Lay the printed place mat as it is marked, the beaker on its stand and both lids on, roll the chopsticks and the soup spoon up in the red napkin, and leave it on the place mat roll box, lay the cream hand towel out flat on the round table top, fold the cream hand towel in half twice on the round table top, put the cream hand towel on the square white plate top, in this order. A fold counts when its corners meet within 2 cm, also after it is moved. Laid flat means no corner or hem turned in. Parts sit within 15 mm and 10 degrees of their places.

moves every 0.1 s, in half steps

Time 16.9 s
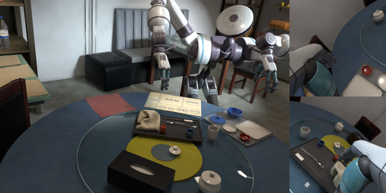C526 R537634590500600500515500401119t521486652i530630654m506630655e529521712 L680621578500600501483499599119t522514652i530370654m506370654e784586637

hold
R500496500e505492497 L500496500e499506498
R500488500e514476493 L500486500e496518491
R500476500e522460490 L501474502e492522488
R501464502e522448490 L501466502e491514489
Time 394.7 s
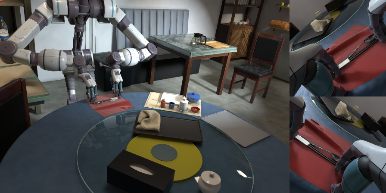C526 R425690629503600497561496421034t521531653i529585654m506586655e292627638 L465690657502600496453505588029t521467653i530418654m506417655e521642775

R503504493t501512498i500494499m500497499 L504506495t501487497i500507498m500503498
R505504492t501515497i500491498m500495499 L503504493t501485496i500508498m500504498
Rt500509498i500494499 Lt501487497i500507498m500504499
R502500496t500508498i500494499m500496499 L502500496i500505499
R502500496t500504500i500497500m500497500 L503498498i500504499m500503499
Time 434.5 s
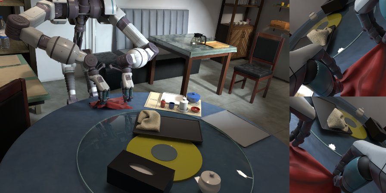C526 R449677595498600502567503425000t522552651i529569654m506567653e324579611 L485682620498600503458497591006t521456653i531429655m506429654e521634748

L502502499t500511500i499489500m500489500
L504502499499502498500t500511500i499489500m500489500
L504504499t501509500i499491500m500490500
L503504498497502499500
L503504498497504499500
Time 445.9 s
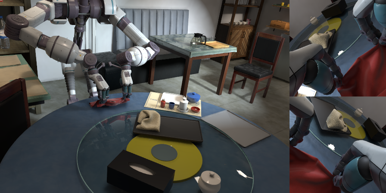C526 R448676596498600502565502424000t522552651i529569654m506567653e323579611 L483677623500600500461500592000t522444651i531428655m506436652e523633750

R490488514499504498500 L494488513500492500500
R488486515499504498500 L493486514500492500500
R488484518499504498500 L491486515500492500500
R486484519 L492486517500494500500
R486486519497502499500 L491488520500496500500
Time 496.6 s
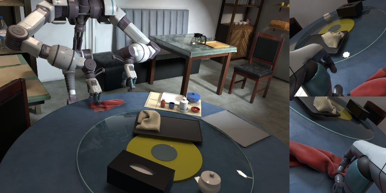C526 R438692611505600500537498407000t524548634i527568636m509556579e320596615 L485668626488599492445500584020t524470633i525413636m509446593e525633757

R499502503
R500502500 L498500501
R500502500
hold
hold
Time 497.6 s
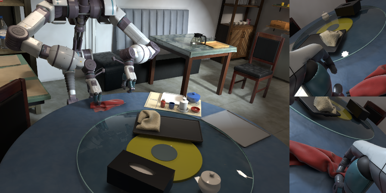C526 R438692611505600500537498407000t524548634i527568636m509556579e320596615 L485672626487599492447500585016t524468633i526416634m509446592e524634758

L496538505500506500500t500499500i500502500m500500499e499504510
L497538502500506500500t500499500i500501500m500500501
L497538502500506500500t500499500m500501500
L495536503500506500500t500497499i500503499m500500498
L496536505500506500500t500501500i500500501m500500501
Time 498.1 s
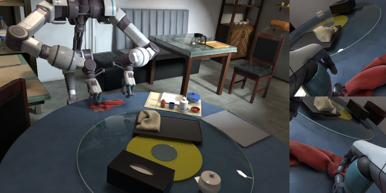C526 R438692611505600500537498407000t524548634i527568636m509556579e320596615 L484682627487599493452500588014t524466633i526418635m509446592e524636760

L497532502t500500501i500499501m500500501
L498528501500502500500t500500501
L498524501
L498522501500502500500
L500520500
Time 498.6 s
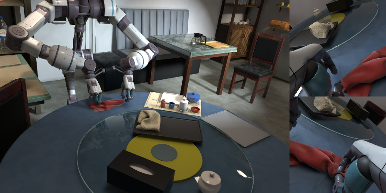C526 R438692611505600500537498407000t524548634i527568636m509556579e320596615 L483689628487599494454500589014t524466633i526418635m509446593e522638762

L500516500
L500514500
L500508500
hold
hold
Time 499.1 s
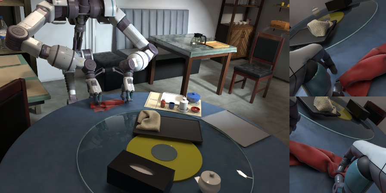C526 R438692611505600500537498407000t524548634i527568636m509556579e320596615 L483691627487599494454500589013t524466633i526417635m509446593e521639762

hold
L500502500
L500506500
L499508498
L499510498
L497510499
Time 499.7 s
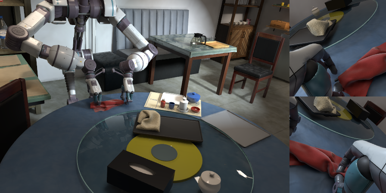C526 R438692611505600500537498407000t524548634i527568636m509556579e320596615 L483693627487599494454500589013t524466633i526417635m509446593e521640762

L497512499e500500500
L499510498
hold
L500504500
hold
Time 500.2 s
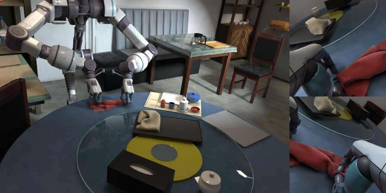C526 R438692611505600500537498407000t524548634i527568636m509556579e320596615 L483695627487599494454500589013t524466633i526417635m509446593e521640762

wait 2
Lt500498500i500502500
Lt500498499i500502499
Lt500496499i500504499m500500497
Lt500501500i500501500m500500501
Lt500499500i500502500m500500499
Lt500501500m500500502
Lt500497500i500502500
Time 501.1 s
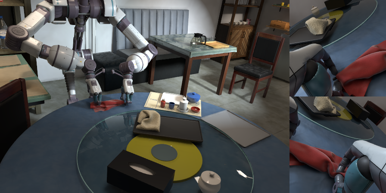C526 R438692611505600500537498407000t524548634i527568636m509556579e320596615 L483695627487599494454500589009t524463633i526422635m509446593e521640762

Lt500499500m500500501
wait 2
Lt500498499i500502499m500500498
Lt500498500i500503500m500499500
Lt500501500i500501500
Lt500499500i500502500m500500499
Lt500498501i500501501m500500501
Lt500499500i500501500m500501500
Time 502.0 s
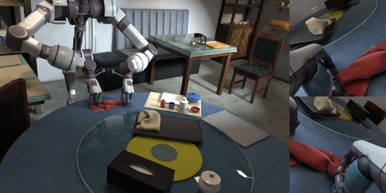C526 R438692611505600500537498407000t524548634i527568636m509556579e320596615 L483695627487599494454500589005t524460633i527425635m509445592e521640762

Lt500497499i500503499m500500498
Lt500495498i501505498m500501496
Lm500500496
Lm500500496
Lt500496499i500503499m500500496
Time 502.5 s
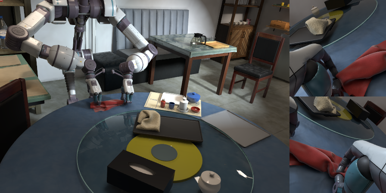C526 R438692611505600500537498407000t524548634i527568636m509556579e320596615 L483695627487599494454500589000t524458632i527428634m509446588e521640762

Lm500500496
Li500504499m500500496
Li501504499m500500496
Lt501495498m500500496
Lm500499497
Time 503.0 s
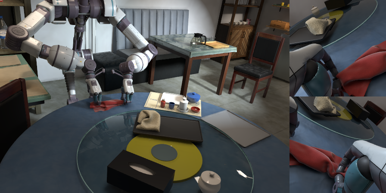C526 R438692611505600500537498407000t524548634i527568636m509556579e320596615 L483695627487599494454500589000t524457633i527429634m509446581e521640762

Lm500499498
L500500500
R500498500 L500498500
R500494500 L498494501
R498492501 L498492501
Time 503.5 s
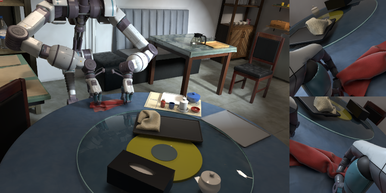C526 R438691611506600500537498407000t524548634i527568636m509556579e320596615 L483694627487599494454500589000t524457633i528429634m509445579e521640762

R498490501 L498488504
R498488501 L498486504
R500486500 L498484504
R498486501 L498486504
R498488501 L496486505
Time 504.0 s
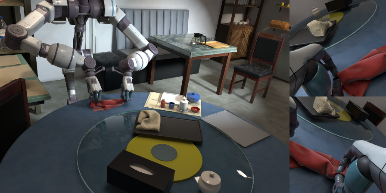C526 R438688612505600500537498407000t524548634i527568636m509556579e319594614 L482691628487599494454500589000t524457633i528429634m509445579e521639762

R498488504500498500500e498488497 L496486505
R496490505 L494488509
R494490506502496499500 L492490513
R493494507501494497500 L488494515
R493494507502494496500 L489494517
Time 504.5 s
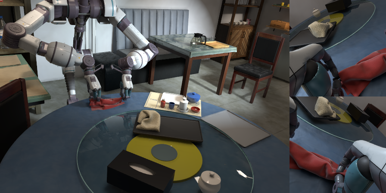C526 R437686613506600500539498408000t524548634i527568636m509556579e316592614 L481688631487599493454500589000t524457633i528429634m509445579e522639764

R492496510502494496500 L486496519
R493494507502494496500 L487494520e506496513
R491496508501492497500 L487496520e505496511
R492498510501492497500 L489496519e503498512
R492500510502492499500 L486500519500498500500e499502513
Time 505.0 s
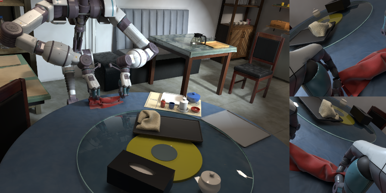C526 R435685616509600502545498411000t524548634i527568636m509556579e312591615 L477687636487599493454500589000t524457633i528429634m509445579e523639767

R492500510502492499500 L486500519500496500500
R490500511502494499500 L486500519500496500500
R490502514502494499500 L487504520501496502500
R492504513500494500500 L487504520500496500500
R492504513500492500500 L487504520500496500500
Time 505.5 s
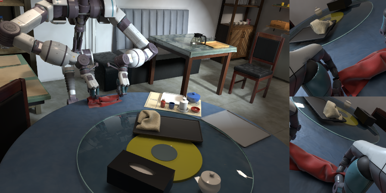C526 R433686619509600503551498414000t524548634i527568636m509556579e308591616 L473688641487599493451500587000t524457633i528429634m509445579e522640770

R490504514500492500500 L487504520500496500500
R490504514500494500500 L487504520500496500500
R492506513500496500500 L486506519500496500500
R492508513e496500501 L489508517
R490510511500498500500e496500501 L490510514
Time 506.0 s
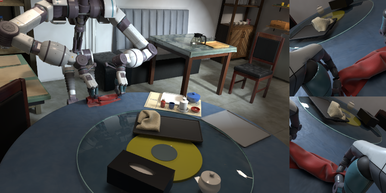C526 R430687622509599504554498416000t524548634i527568636m509556579e306591617 L471689645487599492448500586000t524458633i528429634m509445579e520642773

R492510513 L491510515
R493510512 L490510514e500500507
R495508510 L492508513e502498506
R495506508 L494508509
R496506505 L495508508
